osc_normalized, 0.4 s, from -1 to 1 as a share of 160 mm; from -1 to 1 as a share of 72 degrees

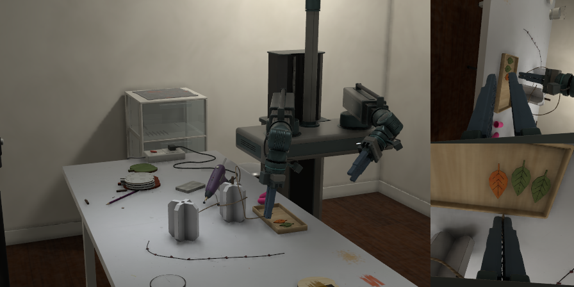R 530 -464 781, 0 -15 -99, 100 -2 0, 1. L 550 -175 880, 28 -77 -57, 20 -53 82, 18. Camera 2071 -1219 1446, -91 34 -25, 35 93 -1

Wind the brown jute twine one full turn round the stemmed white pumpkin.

[0.211, -0.030, 0.017, -0.048, 0.005, 0.019, 1.00, 0.000, 0.000, 0.000, 0.000, 0.000, 0.000, 0.56]
